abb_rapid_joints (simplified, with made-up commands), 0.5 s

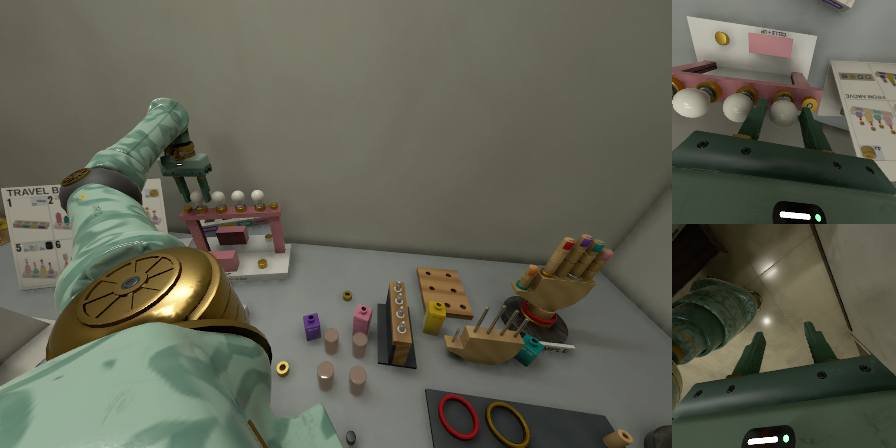R joints 61 89 -61 132 116 -102 44, 331 -377 144, -1 0 -100, 51 -86 0, 54. L joints 104 109 -76 52 124 -131 -136, 112 802 243, 0 0 -100, -83 55 0, 46. Torso joints 310. Base. Head 58 34. Camera 124 75 564, 44 70 -56, 85 -53 0
T_ROB_R: MoveAbsJ [60.9,89.1,-60.5,132.3,116.4,-102.2,44.3], v10, fine, tool0;
T_ROB_R: g_MoveTo 54.5;
T_ROB_L: MoveAbsJ [103.8,109.4,-75.7,51.6,123.9,-131.1,-135.6], v10, fine, tool0;
T_ROB_L: g_MoveTo 46.1;
Set_torso [309.6];
Set_base [0.0,0.0,0.0];
Set_head [57.9,34.0];

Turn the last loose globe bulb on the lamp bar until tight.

T_ROB_L: MoveAbsJ [91.5,111.0,-73.6,52.1,128.7,-123.5,-89.0], v100, fine, tool0;
Set_base [-0.2,0.0,0.0];
Set_head [57.8,34.1];
